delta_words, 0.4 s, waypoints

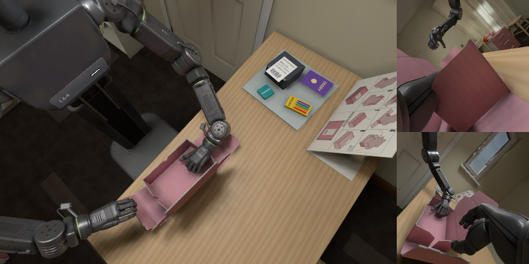R -285 706 22, 38 91 18, 82 -41 41, 34, tips 13 16 104, 17 62 105, 4 63 105, -10 63 102, -23 65 91. L -93 885 186, -25 90 -36, 65 43 63, 0, tips 56 -75 72, 19 -50 98, 4 -48 98, -10 -48 99, -25 -44 85. Base. Camera 1669, -8 93 35, 100 8 0

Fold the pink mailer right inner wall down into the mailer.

R left 34 down 2 near 33 tipaway 4 cw 4 tipright 6 close 1t500499500i500499500m500499500r500500500l500500500 L left 1 down 12 near 1 tipleft 1 open 1t500500500i500500500m500496506r500500499l499500500 B500500500
